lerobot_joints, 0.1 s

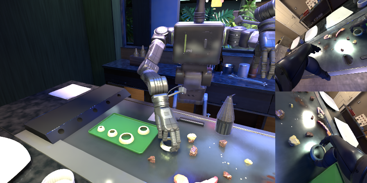R joints 63 7 -39 48 42 -61 -9, 680 -75 847, 0 -1 -100, 85 52 0, 60, tips 15 10 124, 24 85 125, 6 84 125, -9 41 59, -21 40 54. L joints 84 48 -54 110 63 -98 50, 504 223 1098, 0 0 -100, -100 0 0, 96, tips 15 12 123, 21 -106 124, 4 -106 125, -13 -107 122, -28 -104 102. Torso joints 289. Base. Camera 1230 -24 1296, -88 -28 -40, -29 96 -3
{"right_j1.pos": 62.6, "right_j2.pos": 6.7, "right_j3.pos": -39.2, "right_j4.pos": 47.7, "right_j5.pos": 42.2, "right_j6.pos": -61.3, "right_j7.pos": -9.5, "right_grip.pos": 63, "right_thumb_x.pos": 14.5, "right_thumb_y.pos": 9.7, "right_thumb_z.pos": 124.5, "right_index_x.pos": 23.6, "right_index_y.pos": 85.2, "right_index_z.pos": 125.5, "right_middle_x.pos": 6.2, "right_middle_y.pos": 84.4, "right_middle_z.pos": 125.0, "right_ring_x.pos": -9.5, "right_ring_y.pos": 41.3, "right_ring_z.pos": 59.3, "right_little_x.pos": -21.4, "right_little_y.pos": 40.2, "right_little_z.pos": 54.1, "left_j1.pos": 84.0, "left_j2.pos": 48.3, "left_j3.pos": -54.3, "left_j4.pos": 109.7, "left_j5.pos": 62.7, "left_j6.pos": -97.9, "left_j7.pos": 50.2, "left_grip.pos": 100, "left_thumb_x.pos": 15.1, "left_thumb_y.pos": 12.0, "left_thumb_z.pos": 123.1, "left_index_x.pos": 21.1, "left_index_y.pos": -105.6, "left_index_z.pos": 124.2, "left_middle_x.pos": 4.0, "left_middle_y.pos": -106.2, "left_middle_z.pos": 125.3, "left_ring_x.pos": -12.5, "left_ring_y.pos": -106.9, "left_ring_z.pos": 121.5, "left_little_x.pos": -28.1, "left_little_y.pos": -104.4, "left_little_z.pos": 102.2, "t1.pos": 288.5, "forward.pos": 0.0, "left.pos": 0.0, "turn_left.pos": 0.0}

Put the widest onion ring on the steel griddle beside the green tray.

{"right_j1.pos": 62.3, "right_j2.pos": 6.5, "right_j3.pos": -39.2, "right_j4.pos": 47.2, "right_j5.pos": 42.1, "right_j6.pos": -60.6, "right_j7.pos": -9.8, "right_grip.pos": 47, "right_thumb_x.pos": 15.0, "right_thumb_y.pos": 15.5, "right_thumb_z.pos": 124.2, "right_index_x.pos": 23.3, "right_index_y.pos": 83.3, "right_index_z.pos": 125.5, "right_middle_x.pos": 6.2, "right_middle_y.pos": 81.4, "right_middle_z.pos": 124.6, "right_ring_x.pos": -9.6, "right_ring_y.pos": 41.4, "right_ring_z.pos": 59.2, "right_little_x.pos": -21.1, "right_little_y.pos": 40.3, "right_little_z.pos": 54.0, "left_j1.pos": 84.0, "left_j2.pos": 48.3, "left_j3.pos": -54.3, "left_j4.pos": 109.7, "left_j5.pos": 62.7, "left_j6.pos": -97.9, "left_j7.pos": 50.2, "left_grip.pos": 100, "left_thumb_x.pos": 15.1, "left_thumb_y.pos": 12.0, "left_thumb_z.pos": 123.1, "left_index_x.pos": 21.1, "left_index_y.pos": -105.6, "left_index_z.pos": 124.2, "left_middle_x.pos": 4.0, "left_middle_y.pos": -106.2, "left_middle_z.pos": 125.3, "left_ring_x.pos": -12.5, "left_ring_y.pos": -106.9, "left_ring_z.pos": 121.5, "left_little_x.pos": -28.1, "left_little_y.pos": -104.4, "left_little_z.pos": 102.2, "t1.pos": 288.5, "forward.pos": -0.1, "left.pos": 0.0, "turn_left.pos": 0.0}
